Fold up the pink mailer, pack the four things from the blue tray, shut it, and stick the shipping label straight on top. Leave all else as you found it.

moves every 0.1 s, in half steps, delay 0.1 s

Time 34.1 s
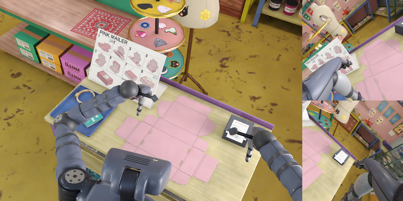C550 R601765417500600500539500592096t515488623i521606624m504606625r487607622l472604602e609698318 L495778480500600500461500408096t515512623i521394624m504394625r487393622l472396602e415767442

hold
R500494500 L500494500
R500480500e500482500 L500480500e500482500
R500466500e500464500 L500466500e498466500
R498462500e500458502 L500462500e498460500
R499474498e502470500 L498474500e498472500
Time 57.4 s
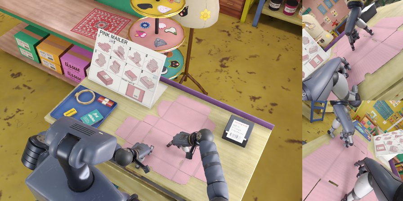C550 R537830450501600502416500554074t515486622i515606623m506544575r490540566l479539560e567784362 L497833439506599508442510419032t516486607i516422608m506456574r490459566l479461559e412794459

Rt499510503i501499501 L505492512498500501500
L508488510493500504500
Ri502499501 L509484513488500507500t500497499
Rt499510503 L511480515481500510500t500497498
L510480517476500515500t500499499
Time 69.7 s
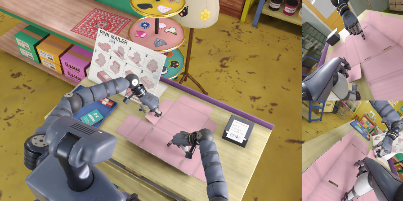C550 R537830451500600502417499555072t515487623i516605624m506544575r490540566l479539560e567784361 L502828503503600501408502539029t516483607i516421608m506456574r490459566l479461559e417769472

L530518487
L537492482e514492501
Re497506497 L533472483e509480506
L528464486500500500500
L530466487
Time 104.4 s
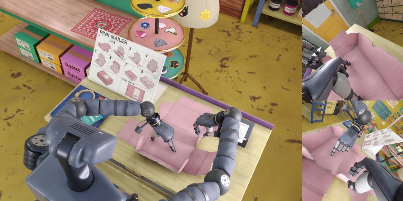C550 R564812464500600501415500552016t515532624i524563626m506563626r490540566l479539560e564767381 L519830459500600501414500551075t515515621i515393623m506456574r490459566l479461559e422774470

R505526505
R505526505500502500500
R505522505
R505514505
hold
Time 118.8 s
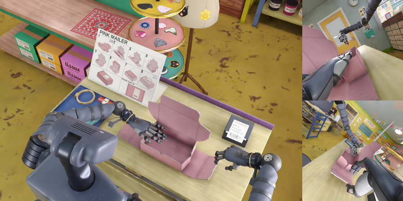C550 R582804417471594519420465549034t515522624i524571625m506571625r490540566l479539560e579772333 L500832463536584460423551537028t555395573i526359600m504347602r483355597l458371574e396789461

R512584495515500531500 Lt499501503l501503505
R503594505517498531500 Ll500503505
R498574508513498522500 Lt499501502l500503504
R499534506504500509500 Lt500501502l500502504
Ll500502504
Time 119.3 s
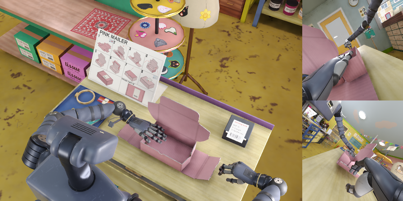C550 R585823414448579532432439540034t515522624i524571625m506571625r490540566l479539560e573783342 L500832463537584460423551537028t556396574i526359600m504347602r483355597l460375580e396789461

Lt498501502l499502504
Lt499501502l499503504
Lt498500502l499503504
Ll499502503
R499500504 Lt499500501l499502503
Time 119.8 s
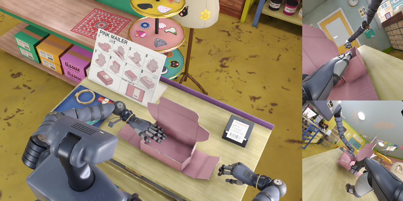C550 R585823414447579532433438541034t515522624i524571625m506571625r490540566l479539560e573783343 L500832463537584460423551537029t555397575i526359600m504347602r483355597l460376584e396789461

Lt500501501l499503503
Lt501501500l499502503
Lt500501500l499502502
Lt500500501l499502502
Lt499500501
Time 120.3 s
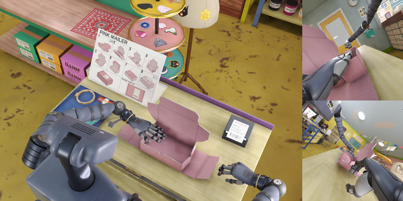C550 R585823414448579532433439541034t515522624i524571625m506571625r490540566l479539560e573783342 L500832463537584461423551538029t555396575i526359600m504347602r483355597l460376584e396789461

hold
Lt500500501
hold
R484502513500502500500t500504500i500495500m500495500 Ll500502502
R456500528501504502500e496516468 Lt500501501
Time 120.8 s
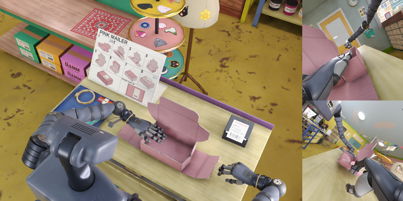C550 R585823414448579532433439541034t515522624i524571625m506571625r490540566l479539560e573783342 L500832463537584461423551538029t557396574i526359600m504347602r483355597l460377585e396789461

R439492538503504505500t500504500
R437478540503502505500 Lt499501501
R437468540503500505500t500508498i499496499m500498499r500500498l500500498 Ll499501501
R440462541502498507500t501513496i499494498m500495498r500500497l501500497
R440464541502498507500t501512497 Lt503501501
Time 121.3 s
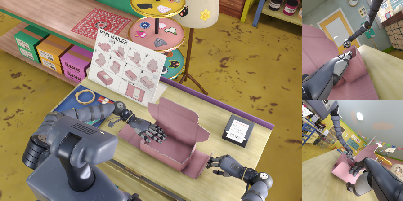C550 R570818423446576535435436541023t515528624i524565625m506565625r490540565l478539559e572787335 L500832463537584461423551538028t554396574i526359600m504347602r483355597l461378586e396789461

R438470542t500495502i501503501m501504502r500500502l500500502e499504506 Lt501500501
R437480544500498502500i501505502m501507503r500500502l500500502 Lt502501501l499501502
R435492546500498500500i501507502r500500502 Lt499500501
R442504541497498495500r500500501 Lt500501501
R460520529493500488500m500501500 Lt499501501l499502502
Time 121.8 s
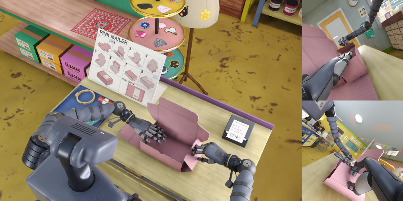C550 R553810433443574535437433539021t516530624i524565625m507566625r490540565l479539559e570789338 L500832463537584461423551538028t556396574i526359600m504347602r483355597l460377585e396789461

R475536518488500481500t499493502i499500500 Lt500501501
R484546513483500475500t498487504i500499500m500499500 Ll499502502
R492552508482500475500t498479506 Lt500500501
R494556507482500475500t498473507e507488506 Lt499500501
R497558505484500480500t498466508 Lt500501501
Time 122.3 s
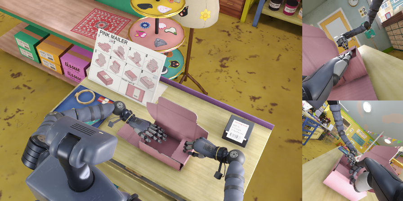C550 R547813437457586527426449544004t516548618i524567625m507567626r490540566l479539559e571787341 L500832463537584460423551537028t554396574i526358600m504347602r483355597l460377585e396789461

R497562503t498460509 Lt501501501
R502562500t498454510
R502562500t498448509 Lt503501500
Rt498444508m499501500 Ll500501501
Rt499443508 Ll501501501
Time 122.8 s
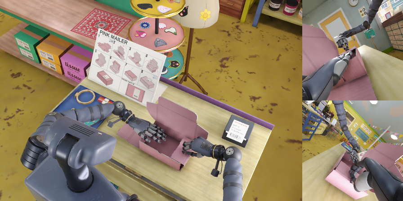C550 R547814438464590524423457546000t517551616i524566625m507566625r490540566l479539559e572784342 L499832463537584460423551537028t554396575i526358600m504347602r483355597l459377585e397789461

Rt499442508
R502564499t498472510i500495500m500496500
R502566499t498480509 Ll500501502
R502568499t497482509i500494500
R502572499t497482509i500498499m500499500
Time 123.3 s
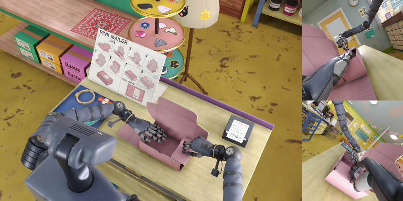C550 R547815438464590524423457547000t518554615i524566626m506567625r490540566l479539559e572785342 L500832463537584460423551537028t554396574i526358599m504347602r483355597l460376584e397789461

R502574499t497481510 Ll500503503
R503576497491500494500t497480510m500501500 Lt501501501l500504504
R502580499488500489500t497480511i499499500m500500501 Ll500503503
R502584499485500484500t497479511i499500500m500501500 Ll500501501
R508506508500500502500t498479512i499499500m500501501 L506506508500500500500
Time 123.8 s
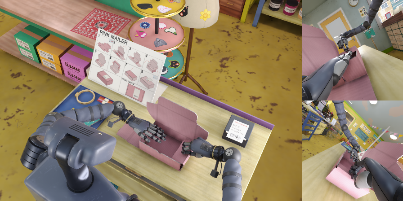C550 R546816438465590524423457547000t517562613i524568625m506570625r490540566l479539559e572785342 L499832463537584460423551537028t554396574i526358599m504347602r483355597l460378587e397789461

Rt498478511i500499500
Rt499483508i500497500m500498500r500500499 L507508506498500501500l499500500
Rt497488505i500497500m500497499r500500497l500501498 Li501498497
Rt497487505m500497499l501500497 Ll499499499
Rt499492504i499495499m500495499r500500497l501500497 Lt499500501
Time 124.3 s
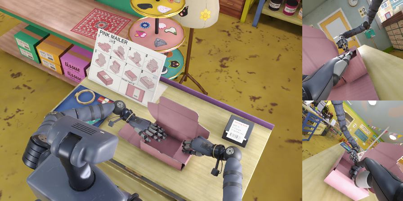C550 R547815439463590525423455547000t517557618i524567626m506569625r490540565l478539559e572786342 L500832464537584461423552538029t555396575i526358599m504347602r483355597l460378586e396789462

Rt499495502i499494498m500495498r500500497l501501498
Rt499496502i499494498m500495499r500500497l500500498 Lt499500500l501500500
Rt499496502m500497499r500500497l500500498
Rr500500497l500500498
Rt499490505i500497500m500501501l500501498 Ll500501501
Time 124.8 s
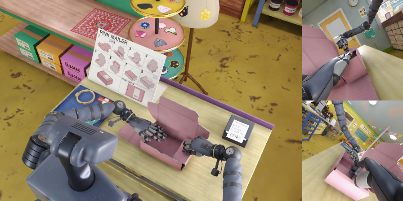C550 R547815439463590525423456547000t517558617i523564625m506564624r490540560l479540555e572786342 L500832464537584461423552537028t554396575i527359600m504347602r483355597l461377585e396789461

Ri500498500r500501499
Rl500501500 Ll499501501
R504510501490500489500t498482506i500501500m500504500r500501501l501500501 Lt499500500
R505508503481500479500t499472507i500510500m500511501r500500504l501499504
R503504503478500472500t499460507i500516500m500516501r500499504l500499503
R502504499477500468500t498453506i500515500m500514500r500498504 Lt497499500
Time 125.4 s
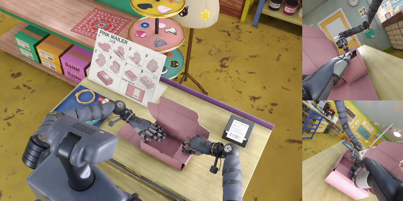C550 R547815439470593519420464549000t517555618i524567626m506569625r490541560l479540554e573783344 L500832464537584461423552537028t553396574i527359600m504347602r483355597l460377585e396789461

R503508495478500466500t498452504r500499503l500500502e514464520 Lt501500500
R506512493478500466500t498452502e511466521
R506514493479500468500t499456500 Lt500499500
R506512493481500470500t500464498r500501501l500500502 Lt501500500
R506510493485502478500t502478497r500501501 Lt501500500
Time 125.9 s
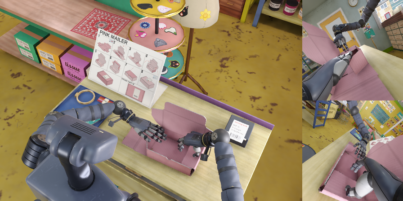C550 R546813439499600501415499552059t515508623i524582626m506583625r490539565l479540558e576774351 L500832464537584461423551538028t554396574i527359600m504347602r483355597l460377585e397789461

R506500493491502485500t501492498
R506498491496500493500t501502501l500499501
R506500493t500507502
R505504497501500502500t500512502
R502504499t500514502 Ll500499499
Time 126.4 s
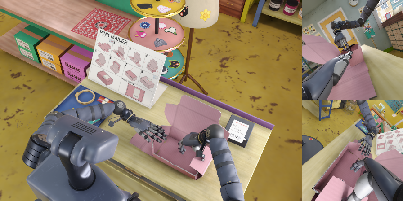C550 R548813437512599493416514552079t515488621i524582626m506583625r490540566l478539560e576771353 L500833464537584460423551537028t555396574i527359600m504347602r483355597l460378586e397789461

R502506499501500504500t499512501
Rt499512501
Rt499510500
Rt499509500
Rt499507500
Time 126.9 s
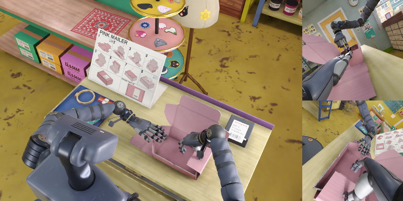C550 R549812436511599493416513552064t515503623i524582626m506583625r490540566l478539560e576771353 L500833464537584460423551537028t555396574i527359600m504347602r483355597l460377585e397789461

Rt499506500
Rt499506500
Rt499506500
Rt499506500
Rt499506500
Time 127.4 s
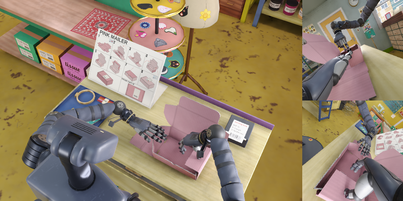C550 R549812437511599493416513552058t515509623i524582626m506583625r490540566l478539560e576771353 L500833464537584460423551537028t555396574i527359600m504347602r483355597l460377585e397789461

Rt499507501 L502492500
Rt499507501 L502470500500500502500
Rt499507501 L505456497498500501500
L517460490498500501500
L530476481497498503500
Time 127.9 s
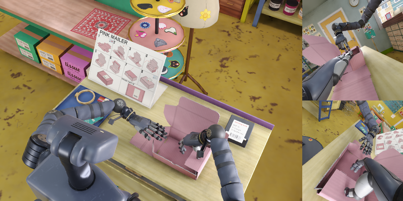C550 R548812437511599493416513552056t515512624i524582626m506583625r490540566l478539560e576771353 L500827463536584459422551537028t555396574i527359600m504347602r483355597l460377585e396787463

Rt499505500 L540498473
L543512469498500501500e533506502
L545518470
Rt499504500 L537514476498500501500
L520510486
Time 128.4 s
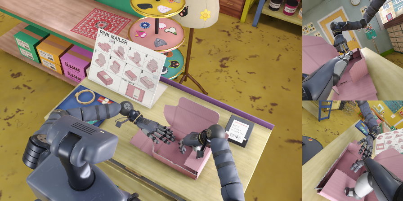C550 R549812437511599493416512552054t515513624i524582626m506583625r490540566l478539560e577771353 L511826455535584458421550535028t555396574i527359600m504347602r483355597l460377585e404789463

Rt499503500
hold
hold
Rt499502500
L500500502
L478498515495500503500
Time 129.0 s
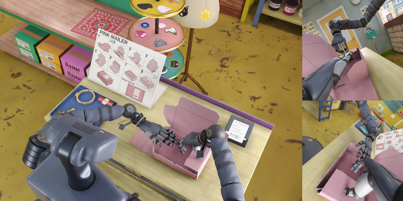C550 R548812437511599493416512552055t515513624i524582626m506583625r490540566l478539560e577771353 L513827454534584457421550535028t555396574i527359600m504347602r483355597l460377585e405789463

L450494535488500507500
L435492546483500510500
Rt499501501 L431492545483500510500e463482507
L433490545483500510500e466480506
L435490546483500510500e472482505
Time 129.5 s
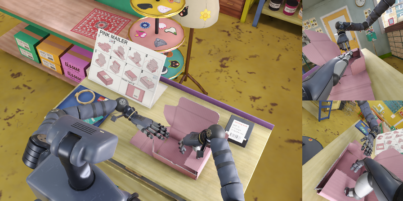C550 R548812437511599493416512552055t515512624i524582626m506583625r490540566l478539560e576771353 L499825462530581449418549530028t555396574i527359600m504347602r483355597l460377585e397786464

L439498547483500512500e483486504
L445508548483500512500e497490505
Rt499501499 L473526543481500512500
L504546532481500512500
L528542505487500509500
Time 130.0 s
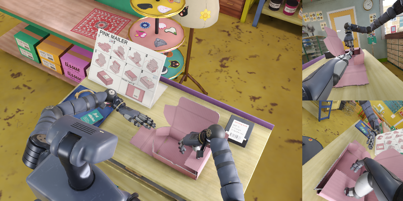C550 R548812437511599493416513552056t515511625i524582626m506583625r490540566l478539560e576771353 L484826474522574436413545521028t555396574i527359600m504347602r483355597l460377585e395784465

L537520476
L531506458
L523502450
L525500450
L532500452e497504497
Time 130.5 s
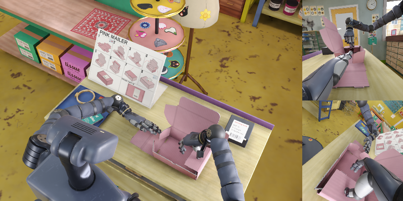C550 R548812437511599493416512552056t515511624i524582626m506583625r490540566l478539560e576771353 L491831467519571432411542519028t555396574i527359600m504346602r483355597l460377585e401788463

L541500459
Rt499503501 L549500469
L551502478
L548502487r500500501
L540500496
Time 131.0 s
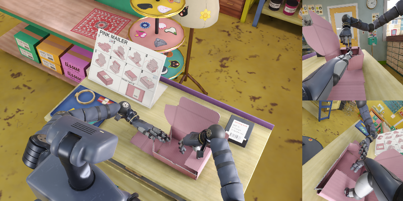C550 R548812437511599493416512552056t515511624i524582626m506583625r490540566l478539560e576771353 L502831457519571432411542519028t555396574i527359600m504347602r483355597l460377585e405790462

L527500500r499500500
L510488500r500500499
Rt500503500 L496470499
L492460498510500494500r500499499e470480513
L497462497521500489500
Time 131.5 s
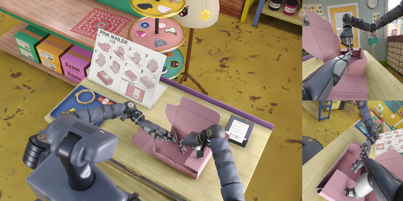C550 R548812437511599493416512552056t514511625i524582626m506583625r490540566l478539560e576771353 L507828456520571432411542519028t555396574i527359600m504347602r483356598l460377585e409789463

L508482494527500484500
L519504490529500482500
Rt501503500 L523518489529500482500
L525520490527500482500
L518514492519500488500
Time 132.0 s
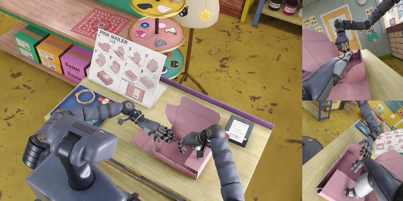C550 R548812437511599493416512552056t514511625i524582626m506583625r490540566l478539560e576771353 L510825455530582451418549530028t555396574i527359600m504347602r482355597l460377585e404788463

Rt501503500
hold
hold
hold
hold
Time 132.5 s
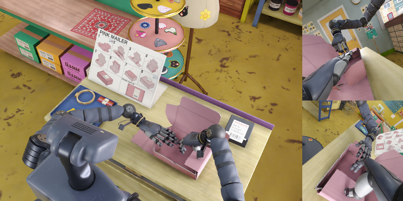C550 R549812437511599494416512552056t515511624i524582626m506583625r490540566l478539560e576771353 L512827454535584458421550534028t555396574i527359600m504347602r482355597l460377585e404789462

Rt501504500
L500500500
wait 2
L505514505500504500500
Rt502504500 L510526511500506500500
L513528507
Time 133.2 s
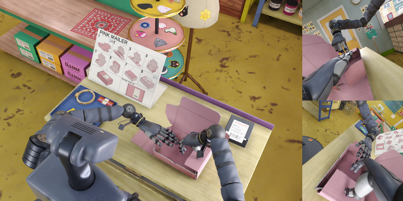C550 R549812437511599494416512552056t515511624i524582626m506583625r490540566l478539560e576771353 L512828455534584458421550535028t555396574i527359600m504347602r482355597l460377585e405790462

L510524500500502500500
L510522494e513504499
Rt502503500 L513524491l500501501e515502499
L515526489
L514530487t502501500
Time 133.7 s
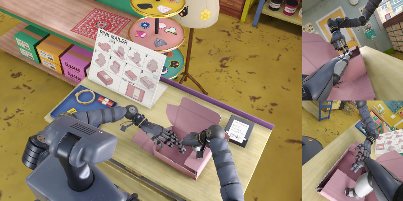C550 R548812436511599494416512552055t514512624i524582626m506583625r490540566l478539560e576771353 L515831455536584459423551537028t554395574i527359600m504347602r482355597l460377584e408791462

Rt503502500 L509536488
L506542491
Lt505502501
hold
Lt506503502
